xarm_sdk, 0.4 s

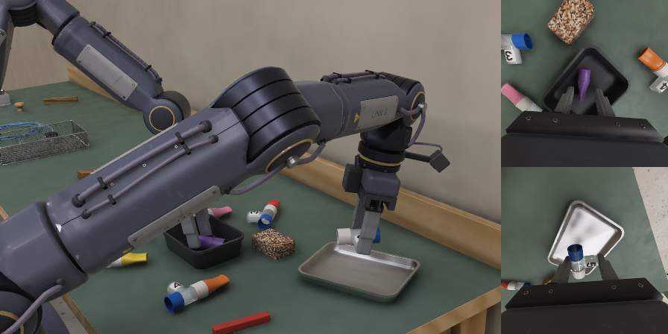R 616 -155 72, -18 11 -98, -54 -84 0, 49. L 461 93 33, 11 -14 -98, -78 -62 0, 41. Camera 7 -813 509, 50 80 -33, 84 -55 -5
right.set_servo_cartesian([615.9, -154.8, 71.5, 179.9, 12.1, -32.6])
right.set_gripper_position(377)
left.set_servo_cartesian([461.5, 92.9, 32.9, 179.9, -10.0, -51.5])
left.set_gripper_position(315)

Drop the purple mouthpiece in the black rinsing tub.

right.set_servo_cartesian([616.4, -155.1, 38.3, 179.9, 12.1, -32.6])
right.set_gripper_position(300)
left.set_servo_cartesian([455.1, 96.7, 79.0, 179.9, -10.0, -51.5])
